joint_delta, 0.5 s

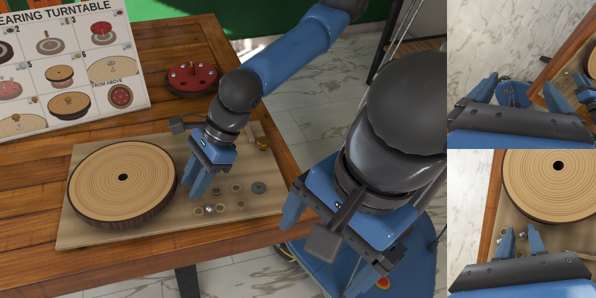R joints -12 7 77 -9 -57 -162, 575 -139 44, 48 -3 -88, -6 -100 0, 29. L joints -5 18 97 5 -109 -168, 553 158 211, 10 -9 -99, 9 -99 10, 94. Torso joints 757. Base. Camera 760 265 584, -38 -60 -70, -84 55 -1

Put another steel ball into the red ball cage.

R500505472498522504485 B500500500
